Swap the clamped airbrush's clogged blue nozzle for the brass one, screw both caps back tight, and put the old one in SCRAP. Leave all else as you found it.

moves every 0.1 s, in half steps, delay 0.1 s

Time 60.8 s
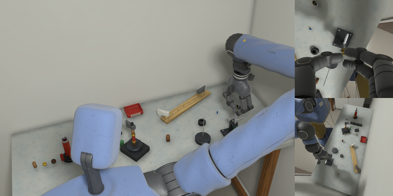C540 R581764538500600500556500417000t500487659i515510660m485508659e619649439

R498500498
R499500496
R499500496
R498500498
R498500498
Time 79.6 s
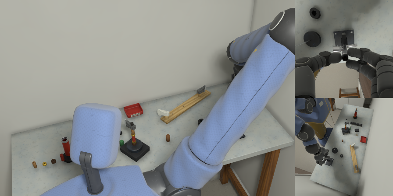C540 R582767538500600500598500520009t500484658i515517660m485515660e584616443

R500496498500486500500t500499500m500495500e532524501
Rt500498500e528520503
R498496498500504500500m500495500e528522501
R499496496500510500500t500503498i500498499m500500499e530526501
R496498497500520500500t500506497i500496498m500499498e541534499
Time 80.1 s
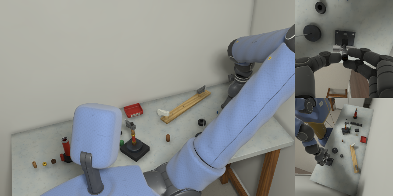C540 R583767538500600500594500533006t500484659i515517660m485508660e593622441

R496496497500540498500t500509496i500494498m500498497e547540500
R494496497500560500500t500504498i500496499m500499499
R494496499500578500500t500504498m500499500
R494498499500590500500t500505497i500494497m500499500
R494498499500596500500t500506497m500498499
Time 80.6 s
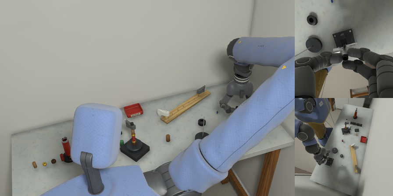C540 R582767538500600501599500488002t500487658i515516660m485507658e603630439

R494496501500596500500
R494496501500596500500t500507497i500493497m500498500
R496498501500596500500m500498500
R496498501500596500500i500492497
R498498502500596502500e521526510
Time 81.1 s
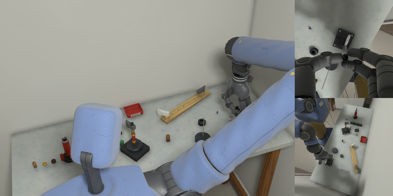C540 R581768539500600500551500414001t500487658i515516660m485504657e610637440

R498498502500598502500
R498498502500598500500
R500498502500596500500
R500498500500596500500
R502498500500596500500
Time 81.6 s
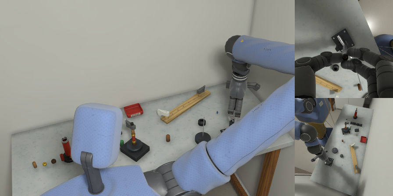C540 R581768541500600500462500408000t500487658i515516660m485504657e615644442

R502498500500596500500
R502498498500596500500
R502498498500596500500e518526503
R503498496500596500500
R503498496500596500500
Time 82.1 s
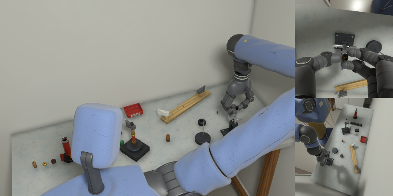C540 R583768541500600500401500484000t500487659i515516660m485504657e621653442

R503498496500596500500
R503498494500596500500
R501498494500596500500
R501498494500592500500e512522502
R501498494500588500500e498498500
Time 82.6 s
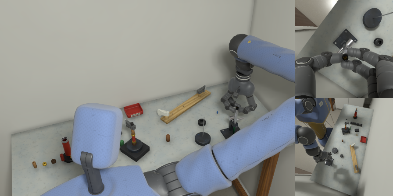C540 R584768541499600500427500568000t500487659i515516660m485504657e626660441

R499498494500588498500e486478498
R499498494500586500500
R499498494500586500500
R499498494500590500500e512520500
R497498493500590500500
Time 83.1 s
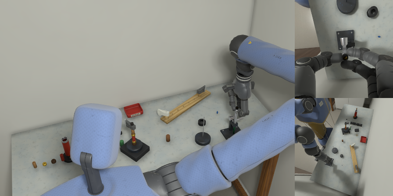C540 R584768539500600500493500600000t500487659i515516660m485504657e625659440

R497498495500574500500e492486497
R498498498500554500500e472454495
R498496498500530500500e476462498
hold
Rt500508496i500491495m500499500
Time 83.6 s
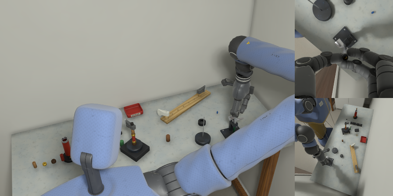C540 R584768538500600500551500586000t500487659i515516660m485504657e622653439

hold
Rt500506497i500493496
Rt500502499i500497499
R500498498500498500500t500499500i500501500m500501500
R500498500500492500500t500498500i500502500m500503500
R500496500500486500500t500497500i500504500m500505500
R500496500500470500500t500496500i500505500m500505500
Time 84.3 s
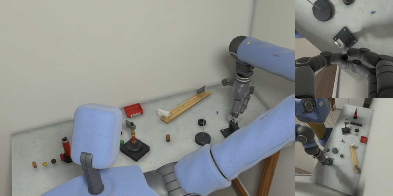C540 R584768538500600500549500587002t500485659i515517661m485504657e622653439

R500498500500452500500t500493500i500505500m500512502
R500498502500432500500i500501500m500511503
R500496502500416500500t500497499m500509502e485478506
R498496502500408500500m500505501
R497496504502404500500t500501500
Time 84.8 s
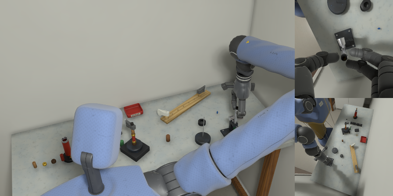C540 R584768539500600499499501600018t500478659i515521660m485517659e619649440

R497498504502402500500e481478507
R495496503502402500500
R493496503500402498500
R494498501500402498500
R492496501500402500500e479478507
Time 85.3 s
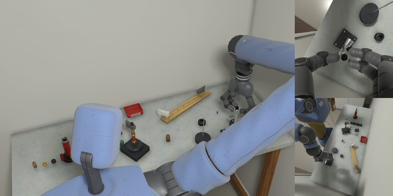C540 R584768541500600499419500559018t500479659i515520660m485519660e613642442

R492496499500402502500e477476506
R492496497500404500500e477476506
R494496497502404500500e479476505
R492498497502402500500
R492496497502402500500
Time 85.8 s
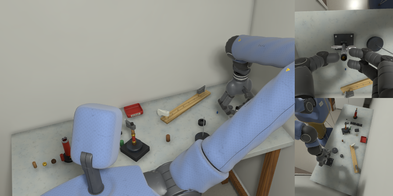C540 R582768541500600499405500470018t500479659i515520660m485519660e606634443

R493496495500404500500
R495496493500404500500e471476505
R495498491500402500500
R495496491500402500500
R497496491502402500500
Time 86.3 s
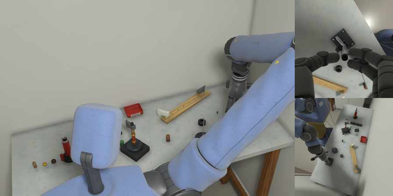C540 R581768540500600499468500405018t500479659i515520660m485519660e598626443

R499498492502402500500e475480504
R500498490500404500500e470478507
R499496492500404500500e472480508
R501496492500402500500e475484506
R503496492500404500500e474484508
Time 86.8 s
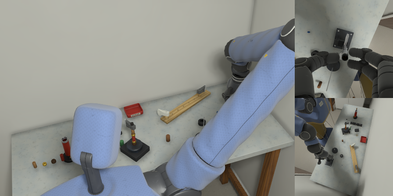C540 R580768539500600500557500418018t500479659i515520660m485519660e589620443

R503498492500406500500e474484510
R505496495502406500500t500505500i500495500m500496501e476486510
R503496496500408502500e489494508
R505496497500416500500t500505500i500495500m500495500e508506503
R505498497500432500500t500504500i500499500m500494500e535522496
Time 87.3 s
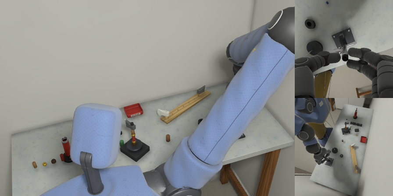C540 R582768538500600500600500494012t500482659i515517661m485517660e582615444

R503496496500452500500t500503500m500495500e552534492
R500496498500472500500t500503500m500495500e543530495
R498496498500488500500t500498499i500500499m500495499e531522499
Rt500501498i500497498m500499499e526520500
R498498498500504500500t500504497i500494497m500498498e528522501
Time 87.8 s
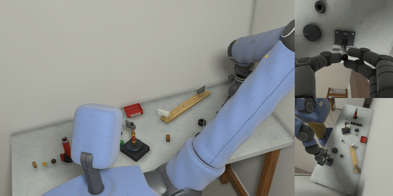C540 R583768538500600500594500534005t500485659i515517661m485509660e591620441

R498498498500510500500e530526501
R498496498500522498500t500503499i500496499e543534499
R496496497500542498500e547540498
R494498497500562500500
R494496499500580500500t500503498i500496498
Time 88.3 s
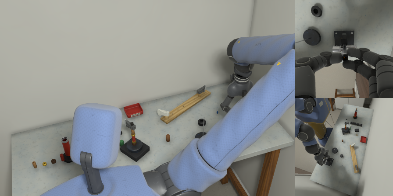C540 R582768538500600500599500516003t500486658i515515660m485508658e600627440

R492496499500590500500t500504498i500495498m500499500
R492498501500596500500t500505497i500494497m500498499
R494498501500596500500t500506497i500493497
R496496501500596500500i500492496m500498498
R496496501500596500500m500498499
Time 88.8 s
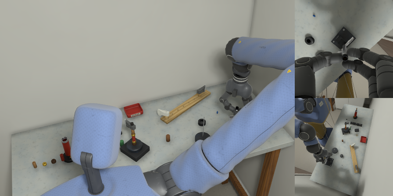C540 R581768538500600500577500437002t500487658i515516660m485506658e607635440

R496498501500596500500t500507496i500492496e521526510
R498498502500596500500m500498500
R498498502500596500500
R498498502500598500500
R500498502500598500500
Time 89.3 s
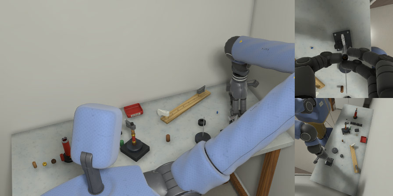C540 R581768540500600500496500400001t500487658i515516661m485504657e613641441

R500498502500596500500
R502496500500596500500
R502496500502596500500e520528503
R502498498502596500500
R502498498500596500500
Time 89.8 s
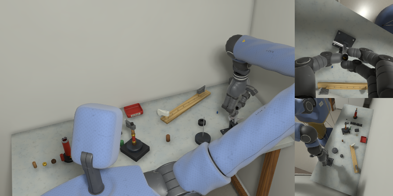C540 R582768541500600500418500443000t500487658i515516661m485504657e618649442

R502496498500596500500
R503496496500596500500
R503496496500598500500e516524501
R503496494500596500500
R503496494500594500500
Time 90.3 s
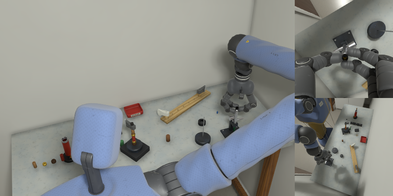C540 R583768541500600500405500531000t500487658i515516661m485504657e623656442

R501496494500592500500
R501496494500590500500t500508496i500491495e500498498
R499496494500588500500e488478496
R499496494500586500500
R499498494500586500500
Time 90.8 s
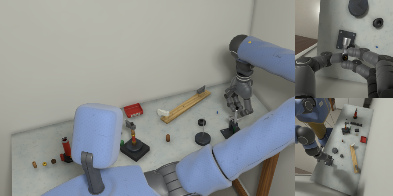C540 R584768540500600500463500593000t500487658i515516661m485504657e624657441

R499498494500588500500e512522500
R497498493500588500500e506512499
R497498495500572500500e490482496
R499498496500552500500e474456496
R498498498500528500500
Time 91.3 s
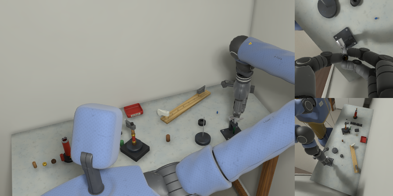C540 R584768538499600500540500592000t500487659i515516661m485504657e625658440

Re492490499
hold
hold
Rt500505497i500492497
R500496498500498498500t500502499i500497499
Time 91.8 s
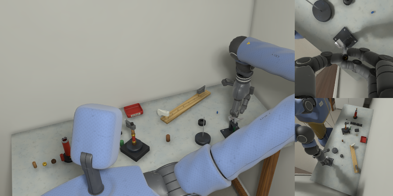C540 R583768538499600500551500586000t500487659i515516661m485504657e622653439

R500496500500492498500t500499500i500501500m500501500
R500498500500484500500t500498500i500503500m500502500
R502498500500468500500t500497500i500504500m500504500
R502496500500450500500t500496500i500505500m500505500
R500496502500428500500t500493500m500512502
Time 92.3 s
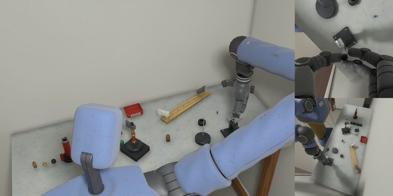C540 R584768539500600500534500594006t500484659i515519661m485506657e621652439

R497496504500412500500t500495500i500501500m500511503
R497498504500406500500i500499499m500509502e483476507
R497496504502404500500m500505501
R498496502500404500500m500503501
R496496501500404500500
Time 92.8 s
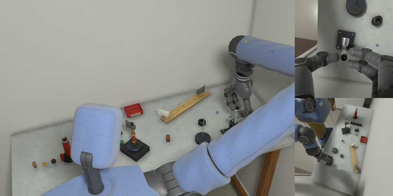C540 R584768540500600500452500588018t500478659i515520660m485518659e617646440

R495496503502406500500e478476509
R494498501502406500500
R492496501500404500500
R492498499500404500500
R492498499502404500500e477476506
